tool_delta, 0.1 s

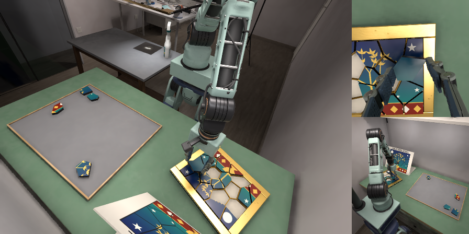R 138 554 314, 0 100 0, -77 0 63, 61. Base. Camera 628, 8 71 70, 99 -11 0

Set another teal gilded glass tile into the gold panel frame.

R474461507501500492494 B500500500
